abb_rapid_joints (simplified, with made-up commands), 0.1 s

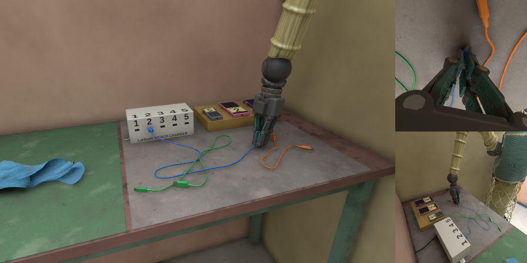R joints 129 13 -11 109 30 -22 52, 673 -366 29, 3 17 -99, -99 12 -1, 7. Torso joints 816. Camera 333 307 394, 62 -67 -42, -74 -68 -1
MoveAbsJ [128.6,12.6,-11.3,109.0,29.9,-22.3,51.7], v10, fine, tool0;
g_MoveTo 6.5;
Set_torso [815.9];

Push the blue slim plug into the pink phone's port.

MoveAbsJ [128.4,13.0,-11.0,108.6,29.7,-22.1,51.2], v40, fine, tool0;
g_MoveTo 21.5;
